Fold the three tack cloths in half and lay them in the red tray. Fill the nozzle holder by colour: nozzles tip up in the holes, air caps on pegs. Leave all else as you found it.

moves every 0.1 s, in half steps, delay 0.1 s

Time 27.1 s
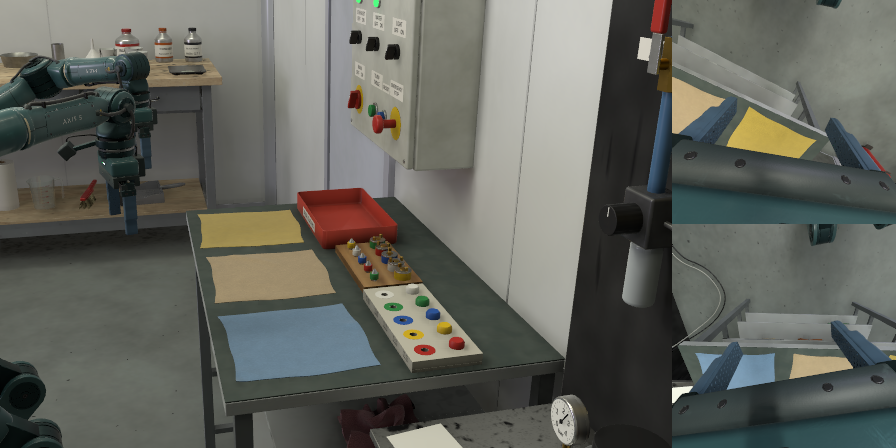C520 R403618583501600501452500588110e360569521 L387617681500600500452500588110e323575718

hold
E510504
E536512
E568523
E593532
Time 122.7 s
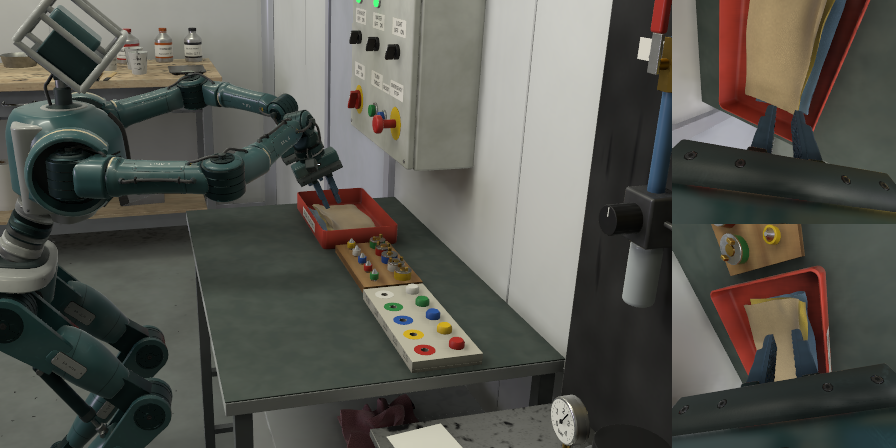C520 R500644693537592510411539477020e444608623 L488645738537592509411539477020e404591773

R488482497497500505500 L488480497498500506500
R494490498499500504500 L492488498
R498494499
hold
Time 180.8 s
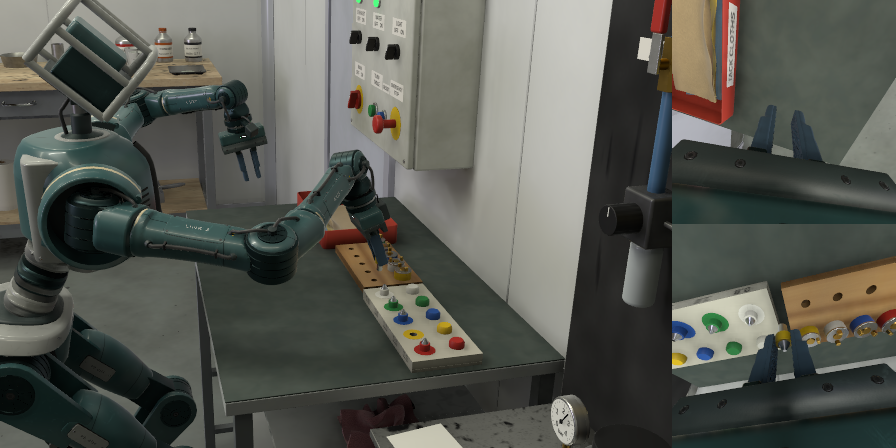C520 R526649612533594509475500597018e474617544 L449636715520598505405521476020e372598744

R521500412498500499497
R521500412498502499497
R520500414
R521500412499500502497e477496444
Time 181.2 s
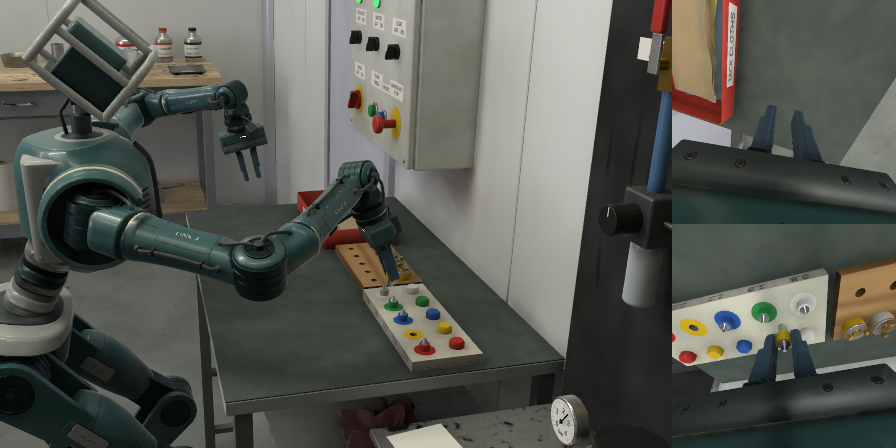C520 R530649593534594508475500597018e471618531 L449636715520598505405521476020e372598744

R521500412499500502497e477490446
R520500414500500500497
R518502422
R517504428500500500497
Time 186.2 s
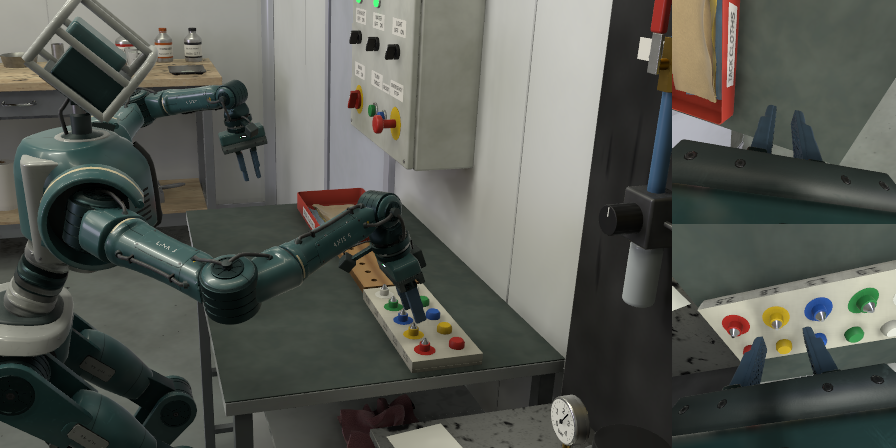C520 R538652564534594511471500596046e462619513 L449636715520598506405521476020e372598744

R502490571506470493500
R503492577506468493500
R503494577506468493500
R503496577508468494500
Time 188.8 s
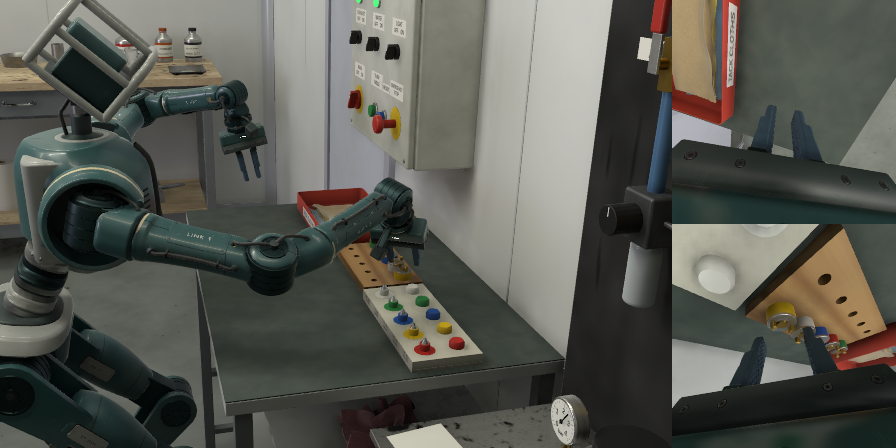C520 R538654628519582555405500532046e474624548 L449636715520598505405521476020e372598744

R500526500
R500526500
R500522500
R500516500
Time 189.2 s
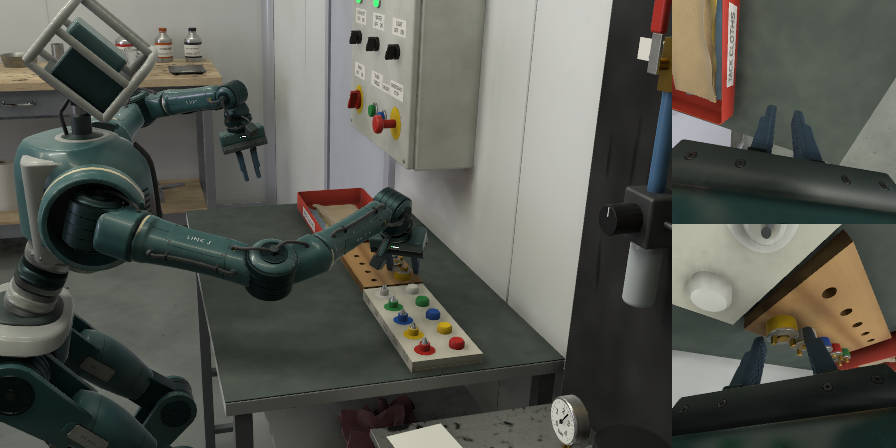C520 R538660628518582555405500532046e473627548 L449636715520598505405521476020e372598744

hold
hold
hold
R500500500500498500497
R500500500500498500497
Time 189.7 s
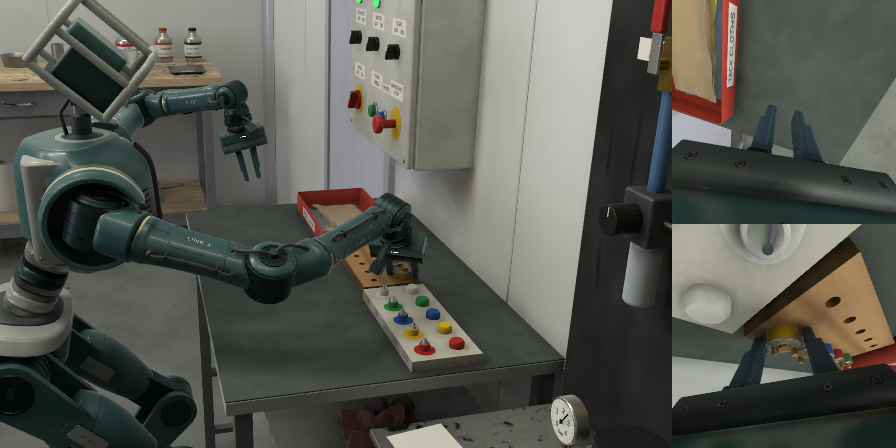C520 R538662628519582555405500532046e473628548 L449636715520598505405521476020e372598744

R500500500500500500497
R500500500500500500497
hold
R500500500500500500497
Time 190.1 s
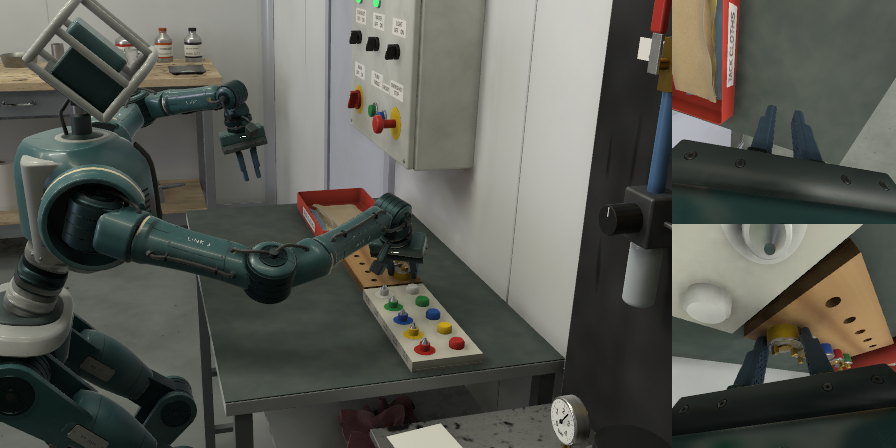C520 R538662628518582555405500532040e473628548 L449636715520598505405521476020e372598744

hold
R500500500500500500497
hold
R500500500500500500497
hold
R500500500500500500497
R500500500500500500497
R500500500500500500497
R500500500500500500497
R500500500500500500497
R500500500500500500497
R500496500500500500497
R501490502500500500497
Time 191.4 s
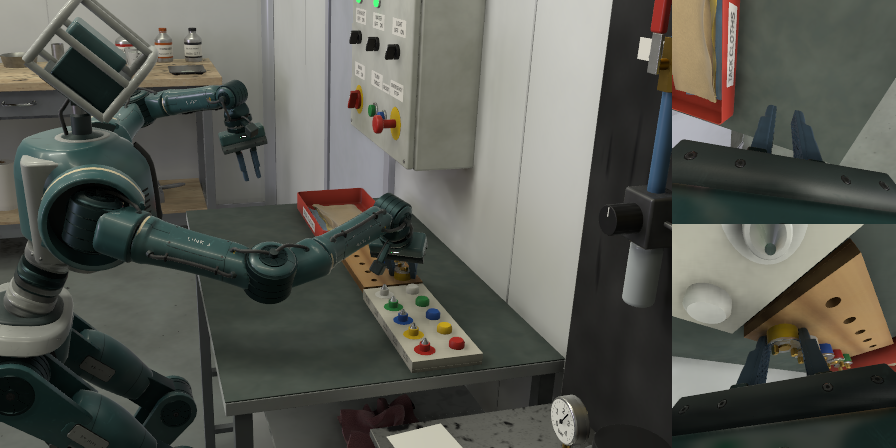C520 R538662628518582555405500531036e473628548 L449636715520598505405521476020e372598744

R501480502500500500497
R500470500500500500497
R501466490500502500497
R503466474500502500497
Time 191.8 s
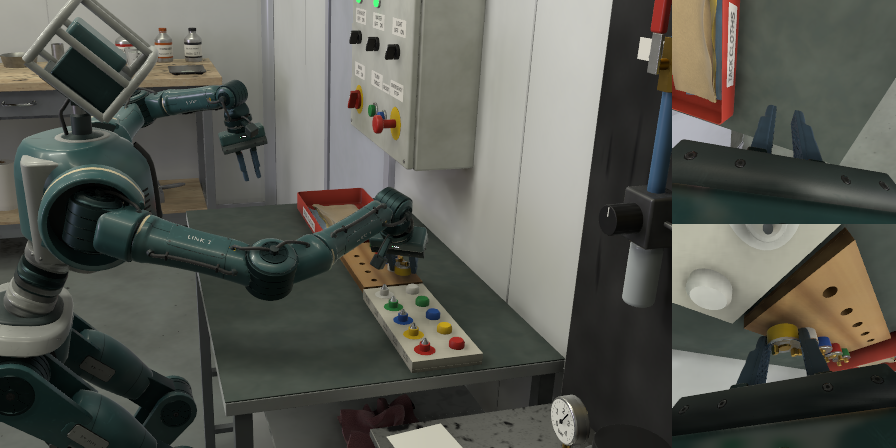C520 R538658628518582555405500531036e474626548 L449636715520598505405521476020e372598744

R507468458500502500497
R512472445500502500500e499480465
R517476434500504500500
R520480423499504502500
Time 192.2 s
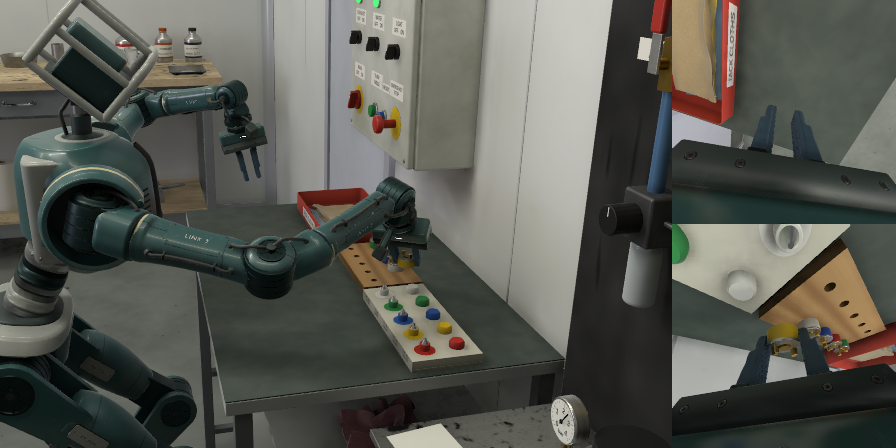C520 R540651620519582554406500533036e473623543 L449636715520598505405521476020e372598744

R520484416499504502500
R520490414500506500500
R518498414
R518502414500504500500
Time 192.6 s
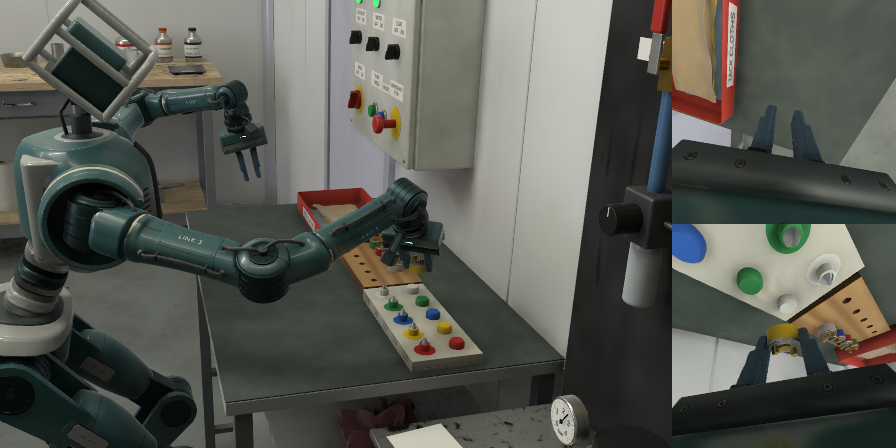C520 R544648603521582554407500536036e471621534 L449636715520598505405521476020e372598744

R518506414500506500500
R518510414498506499500
R517512418498504499500
R515512425500504500500
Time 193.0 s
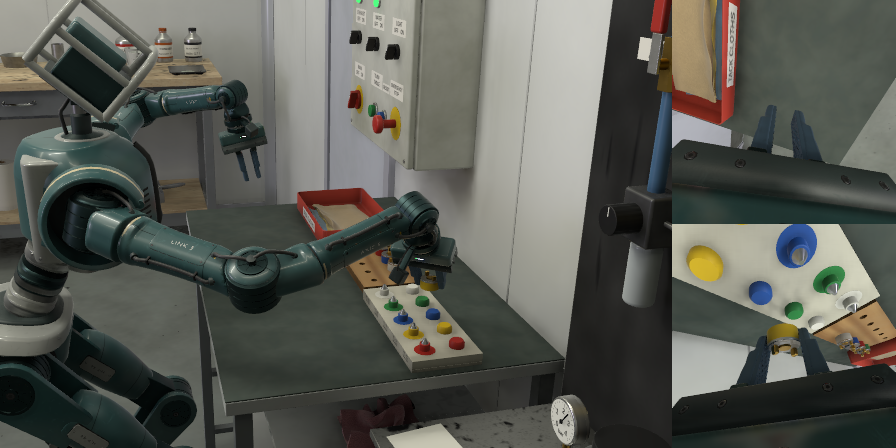C520 R548649584523582553408500540036e469622526 L449636715520598505405521476020e372598744

R515512436500504500500e494494482
R515514444500504500500e495494486
R512514455
R507516465500502500500
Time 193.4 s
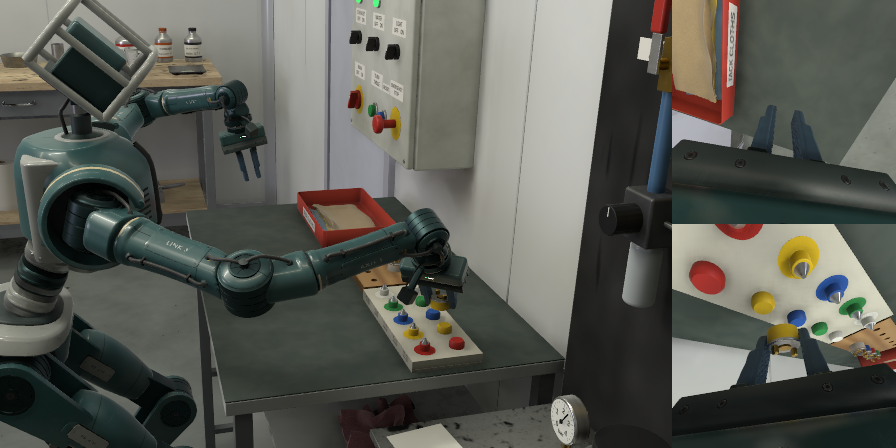C520 R551651570524582552409500542036e467621522 L449636715520598505405521476020e372598744

R502518476
R500518492
R500514500500500500497
R501506502500500500497
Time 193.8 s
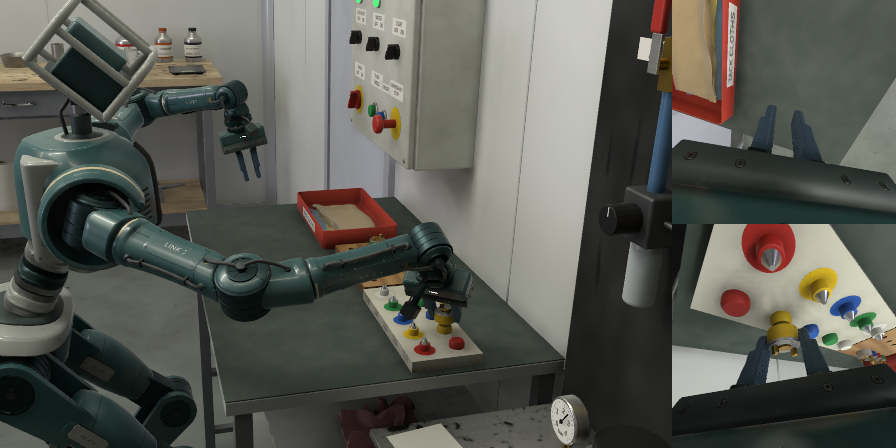C520 R552655565525582552410500543036e466622521 L449636715520598505405521476020e372598744

R500500500500500500497
R500498500500500500497
R500500500500500500497
R500500500500500500497
R500500500500500500497
R500500500500500500497
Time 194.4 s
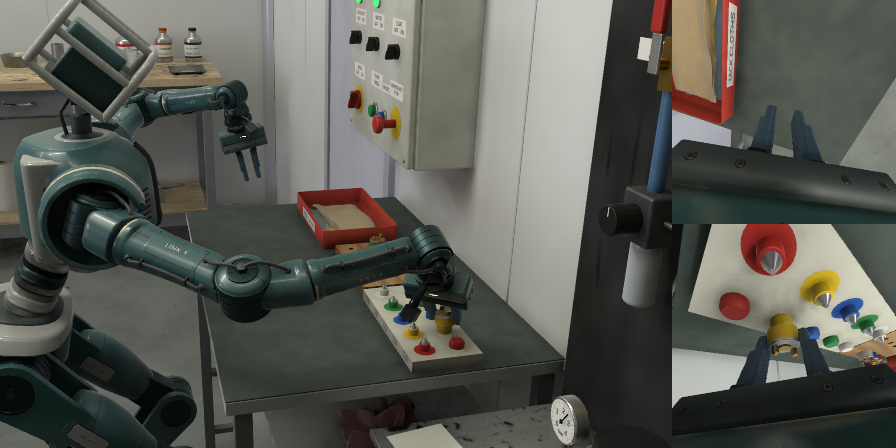C520 R552656565525582552410500543036e466623521 L449636715520598505405521476020e372598744

R500500500500500500497
R500500500500500500497
R500500500500500500497
R500502500500500500497
R499506502500500500497
R499508502500500500497
R500510500500500500497
R500510500500500500497
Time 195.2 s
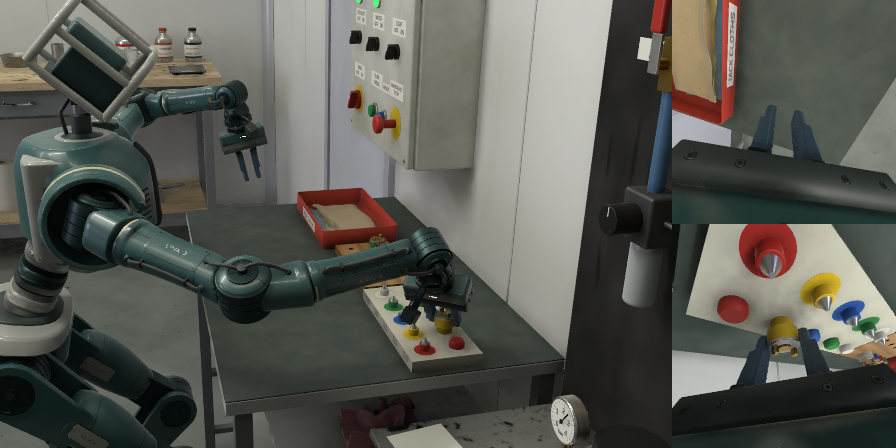C520 R552657565525582552410500543036e466623521 L449636715520598505405521476020e372598744

R500510500
R500510500500500500497
R498510499500500500497
R498508499500500500497
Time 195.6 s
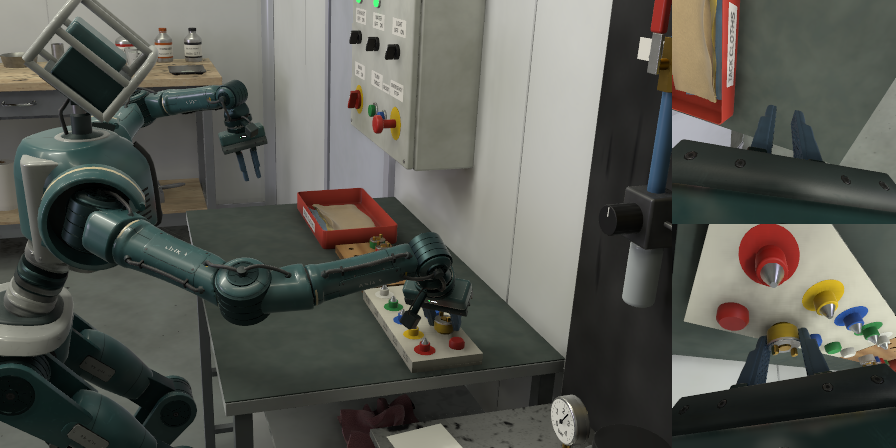C520 R552660565525582552410500543036e466624521 L449636715520598505405521476020e372598744

hold
hold
hold
R501502498500500500510
hold
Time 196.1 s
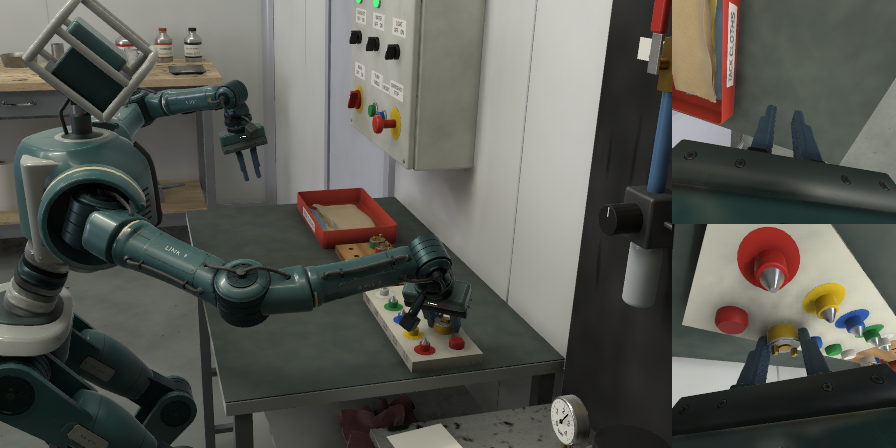C520 R552660566525582552410500543036e465625521 L449636715520598505405521476020e372598744

R500500500
hold
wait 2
R499494498
R499486498
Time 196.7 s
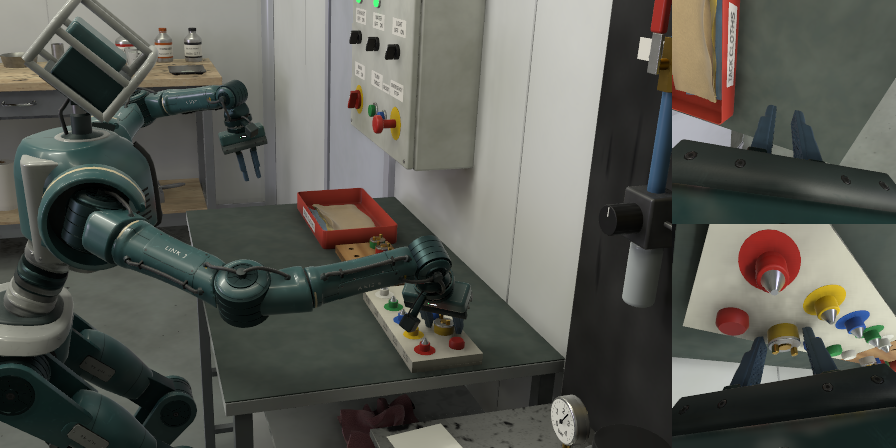C520 R552660565525582552410500543046e465625521 L449636715520598505405521476020e372598744

R499478498
R499474498
R500470506
R502470517
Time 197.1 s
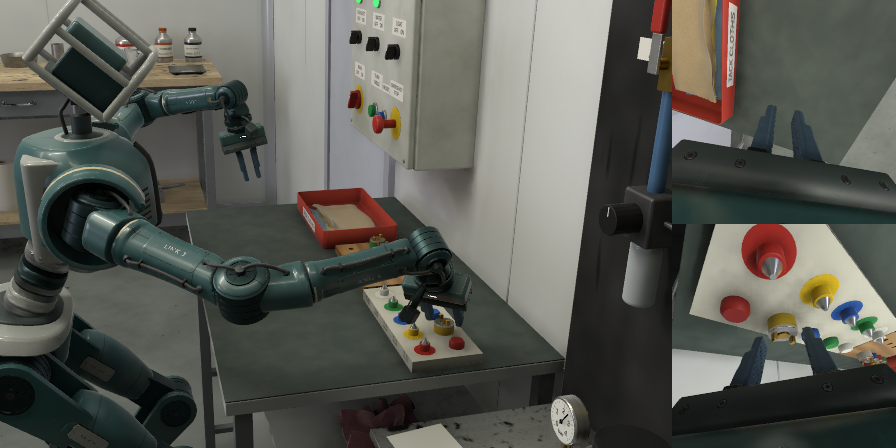C520 R552656565525582552410500543046e465623520 L449636715520598505405521476020e372598744

R497474536
R489482549498498499500
R484486560500496500500
R484488568500496500500e509494515
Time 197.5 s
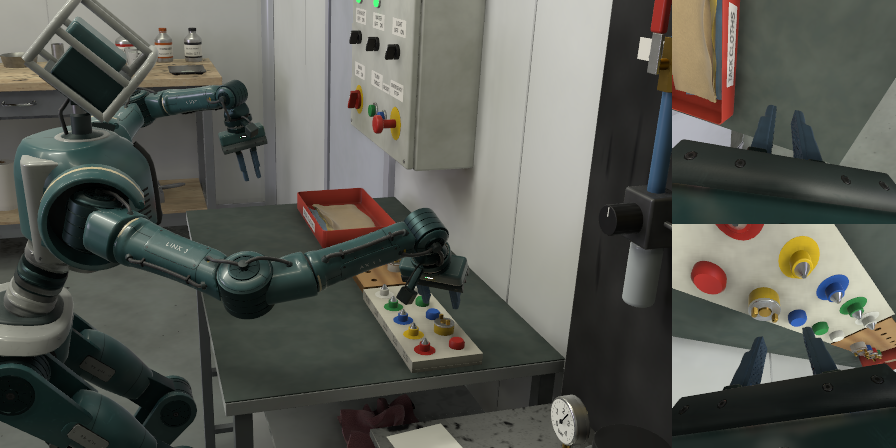C520 R550651573525582552409501542046e467622522 L449636715520598506405521476020e372598744

R482488576500496500500
R481488582500496500500
R480492586
R482494584500496500500
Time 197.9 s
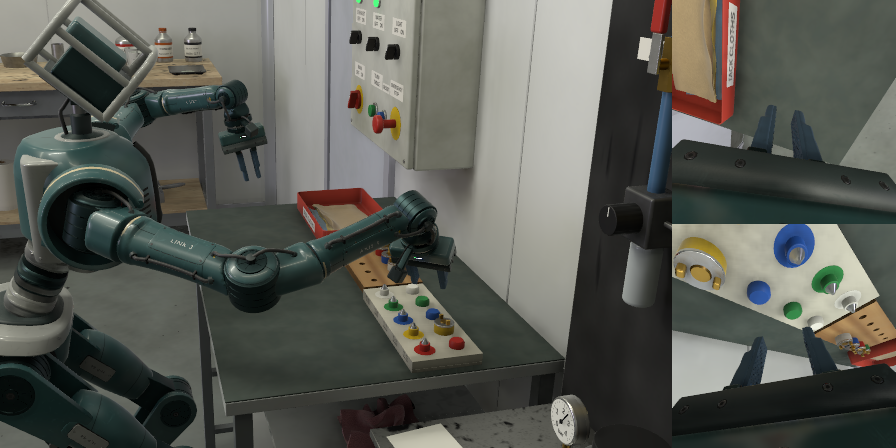C520 R547648589523582552408500539046e469621526 L449636715520598506405521476020e372598744

R482496586
R482500584500496500500
R482502586500494500500
R482504584e513498547
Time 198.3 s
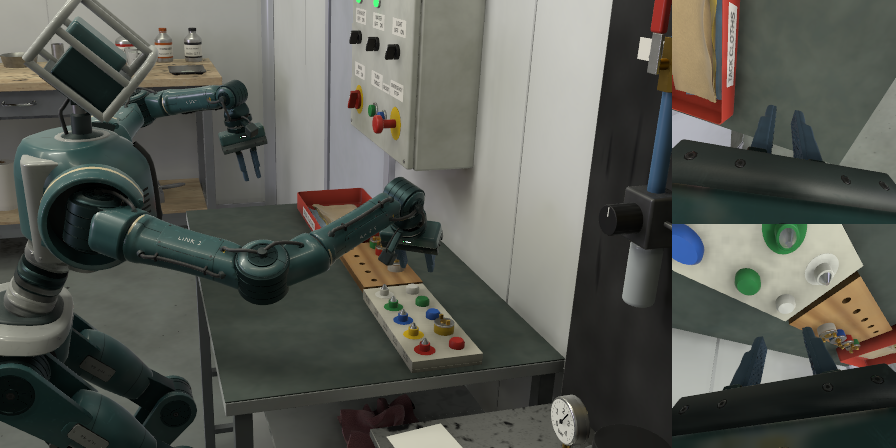C520 R543648608521582553407500537046e472622535 L449636715520598506405521476020e372598744

R482508584502496501500e511496546
R481510582502496501500
R482512578500496500500
R481514572
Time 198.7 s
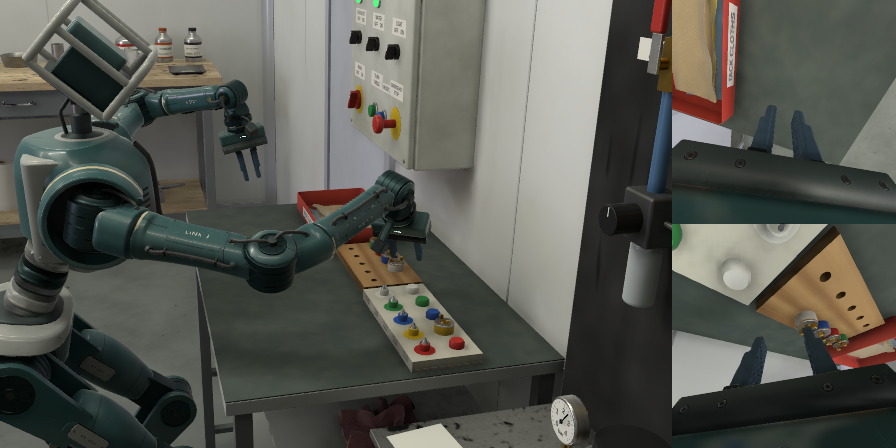C520 R539649626519582554406500534046e474621545 L449636715520598506405521476020e372598744

R484516562500496500500
R486520552
R495528536
R501534521
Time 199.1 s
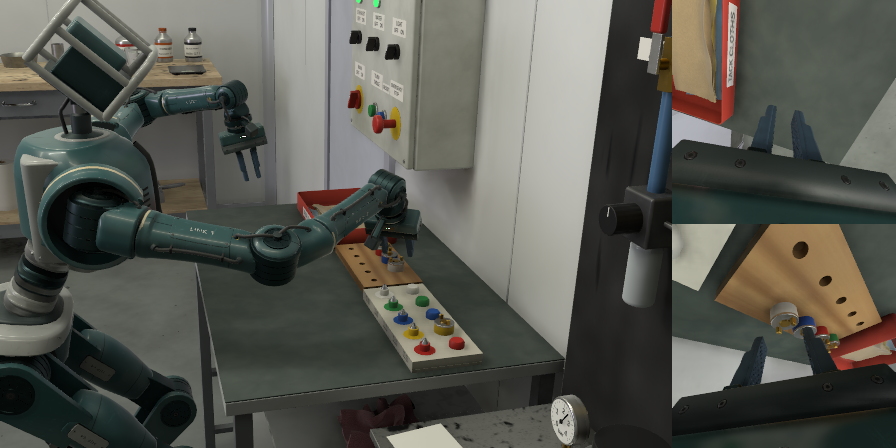C520 R536653638518582554405500532046e475623554 L449636715520598506405521476020e372598744

R502534507
R498530499
R499524496
R499516496
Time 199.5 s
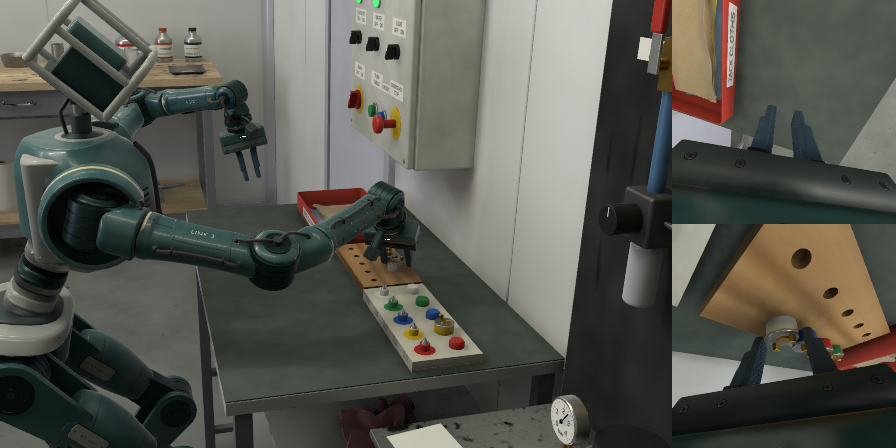C520 R536660640518582554405500532046e474626557 L449636715520598505405521476020e372598744

hold
hold
hold
R500500500500500500497
hold
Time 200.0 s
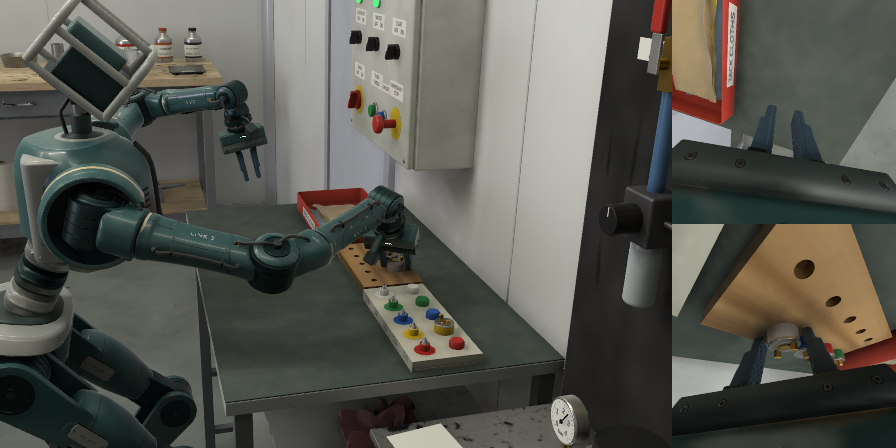C520 R536662639518582554405500532046e474627556 L449636715520598505405521476020e372598744

R500500500500500500497
hold
R500500500500500500497
hold
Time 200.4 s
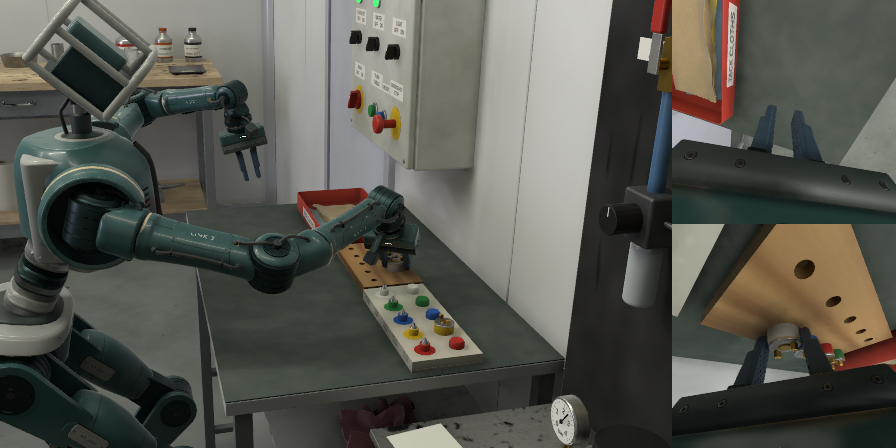C520 R536662639518582554405500532040e474627556 L449636715520598505405521476020e372598744

R500500500500500500497
hold
R500500500500500500497
R500500500500500500497
R500500500500500500497
R500500500500500500497
R500500500500500500497
R500500500500500500497
R500500500500500500497
R499496502500500500497
R501490502500500500497
R501482502500500500497
R500474500500500500497
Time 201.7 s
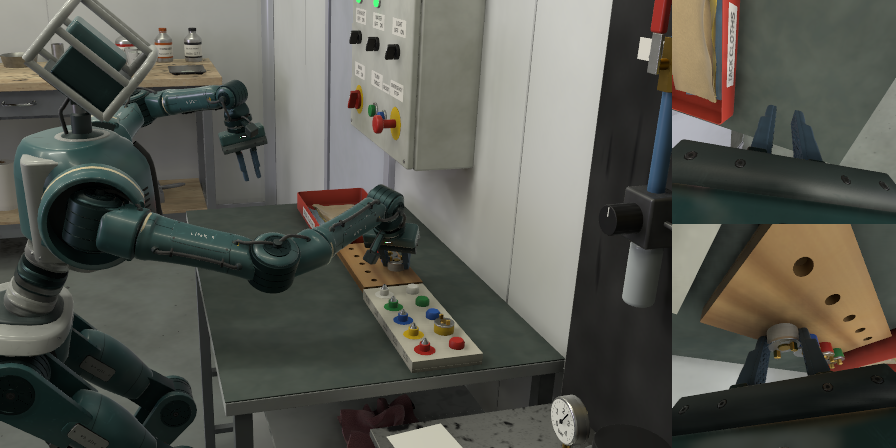C520 R536661639518582554405500532037e474627556 L449636715520598505405521476020e372598744

R500470492500500500497
R502470478500500500497
R506476462500500500497
R509482451500500500497e500490461
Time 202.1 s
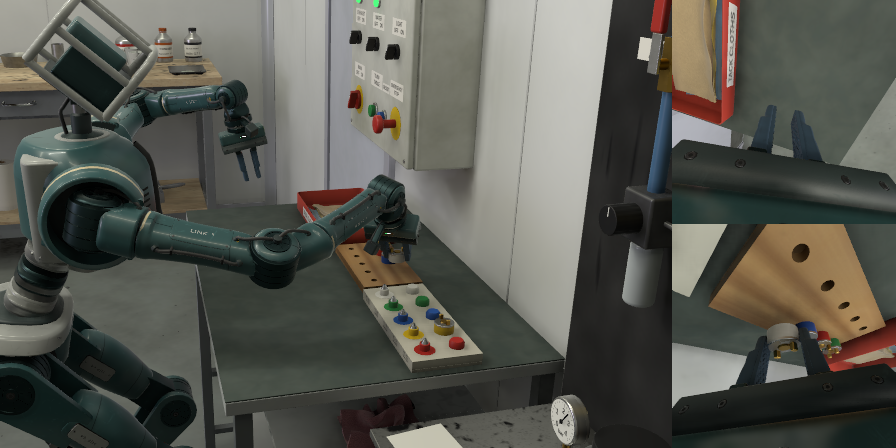C520 R536655637518582554405500532037e474624555 L449636715520598505405521476020e372598744

R514488440500500500497
R514494429500500500497
R513498427500498500497
R513502433500500500497
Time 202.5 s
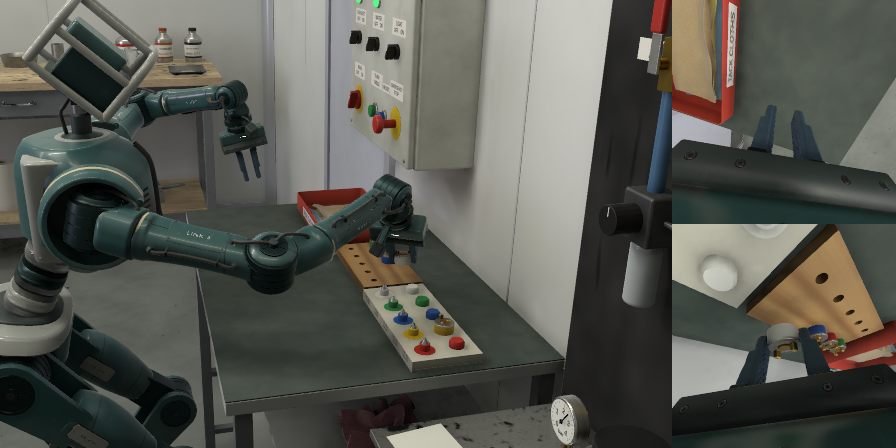C520 R538652625519582554405500532037e474623546 L449636715520598505405521476020e372598744

R513504441500500500497
R511504449
R507506456
R504510470
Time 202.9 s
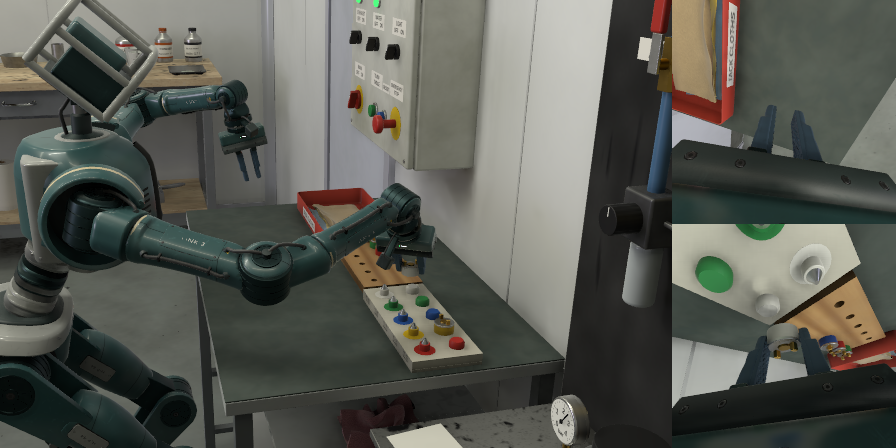C520 R541653612518582554405500532037e472624538 L449636715520598505405521476020e372598744

R501514482
R500516494
R500512500
hold
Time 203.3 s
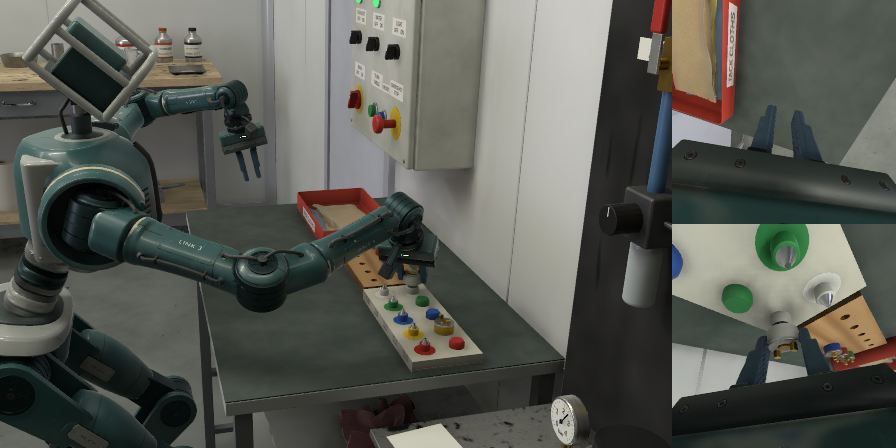C520 R541655607518582554405500532037e471626535 L449636715520598505405521476020e372598744

hold
hold
R500502500
R501504498
R501508498
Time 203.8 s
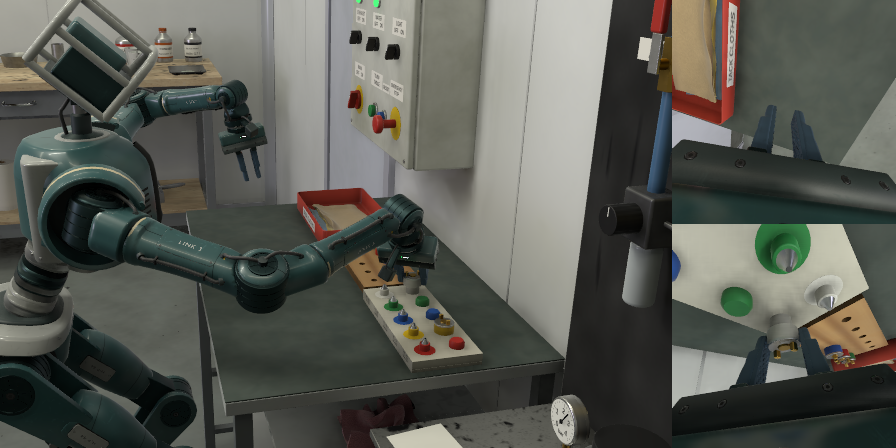C520 R541656608518582554405500532037e471626535 L449636715520598505405521476020e372598744

R501510498
R500510500
R500510500
R500510500
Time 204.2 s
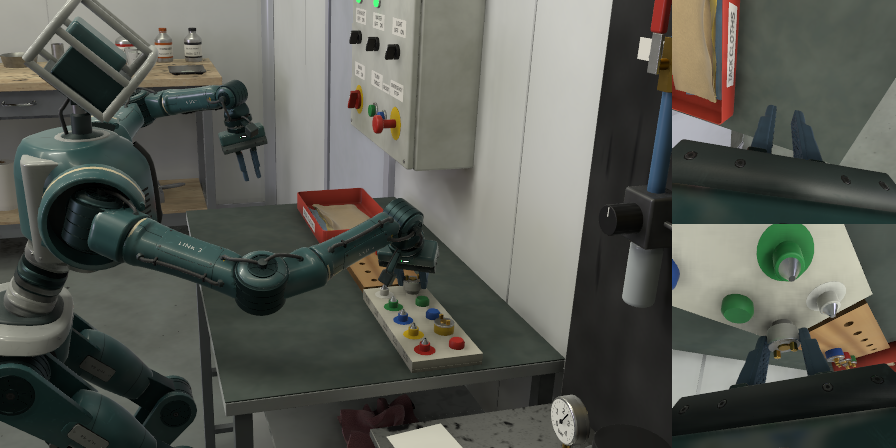C520 R541658607518582554405500532037e471627535 L449636715520598505405521476020e372598744

R500510500
R500508500
R498506499
hold
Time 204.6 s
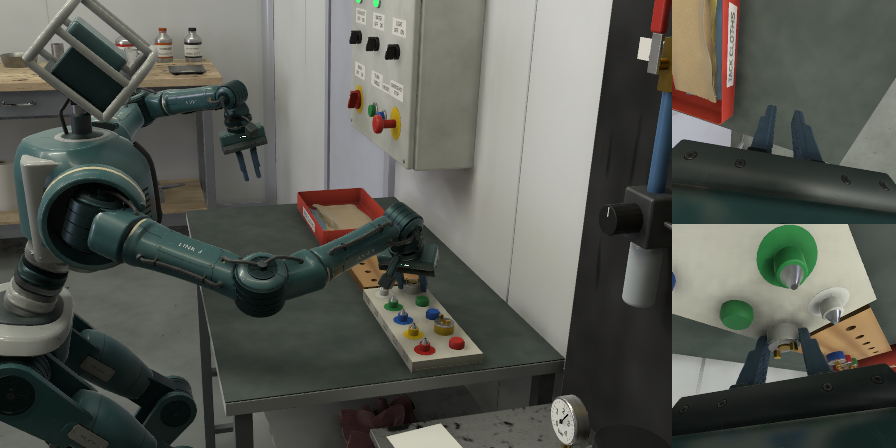C520 R541660608518582554405500532037e471628535 L449636715520598505405521476020e372598744

hold
hold
R501500498499500502510
hold
R500498500500500500500
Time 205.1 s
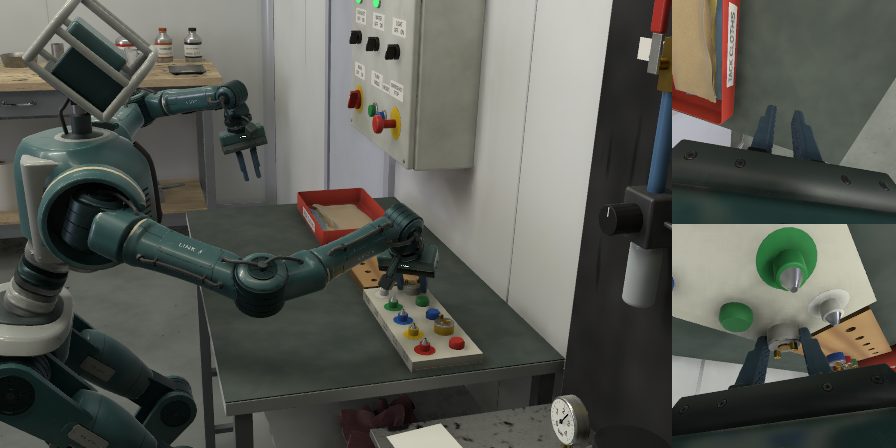C520 R541661607518582554405500532043e470628535 L449636715520598505405521476020e372598744

hold
hold
hold
R501496498
R499488498
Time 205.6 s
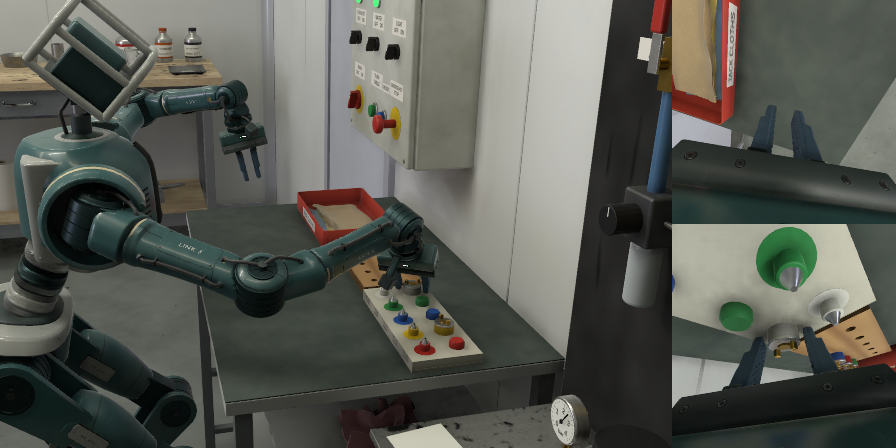C520 R541660607518582554405500532047e470628535 L449636715520598505405521476020e372598744

R499480496
R499474498e503482495
R501472504
R503470513
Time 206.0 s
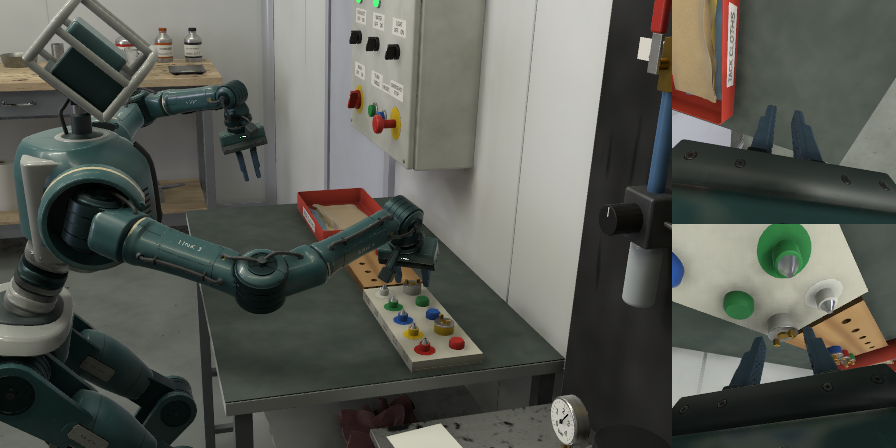C520 R541656607518582554405500532047e471626534 L449637715520598505405521476020e372598744

R498476531
R490482545
R487486559
R485488564
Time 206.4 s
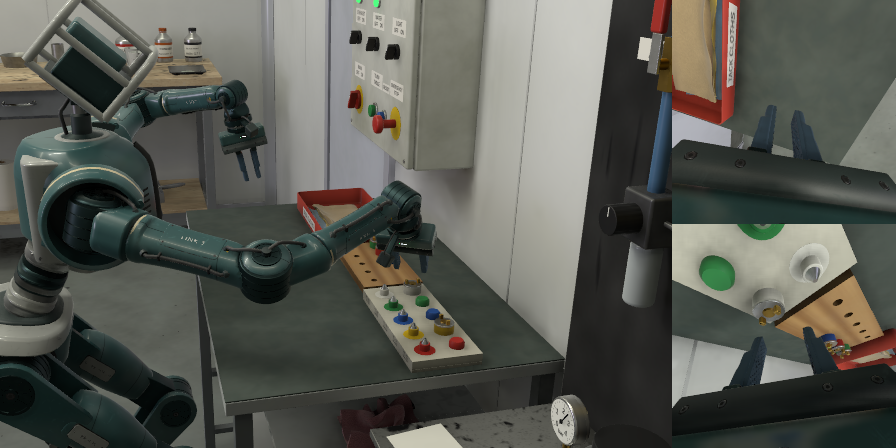C520 R540651614518582554405500532047e472623538 L449636715520598506405521476020e372598744

R485492573
R484494576
R484498578
R484504578
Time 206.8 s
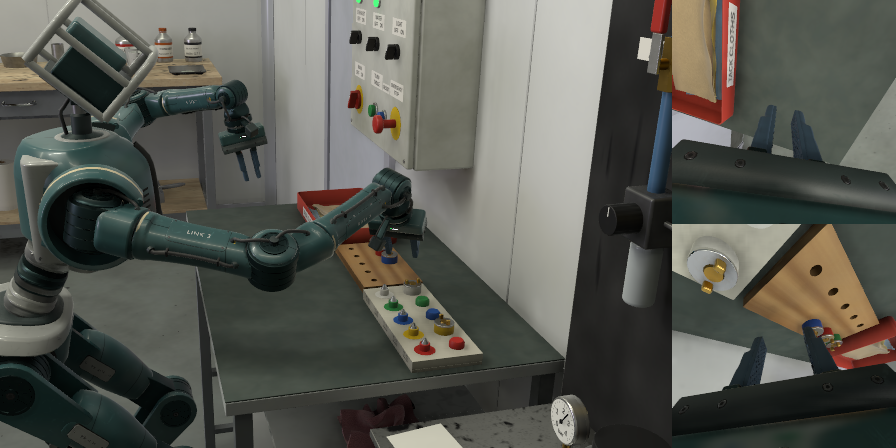C520 R537649630518582554405500532047e474622548 L449636715520598506405521476020e372598744

R485510575e501494550
R487512567
R487514559
R489518549
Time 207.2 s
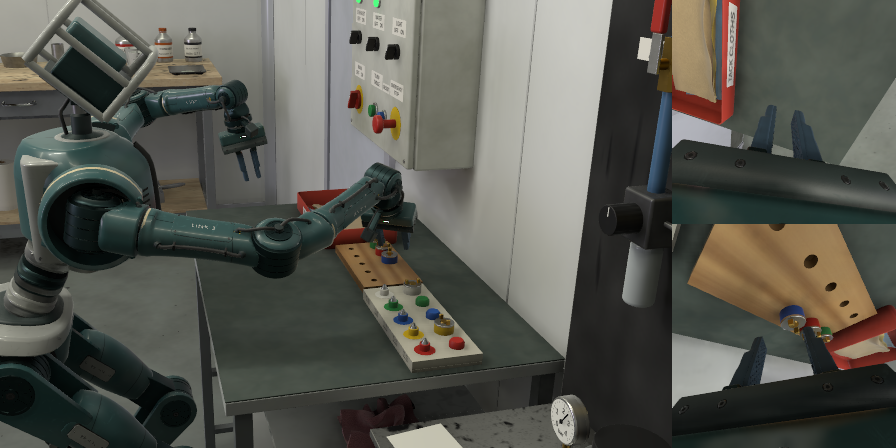C520 R534651645518582554405500532047e475621559 L449636715520598506405521476020e372598744

R496528532
R500534516
R501534504
R501530498
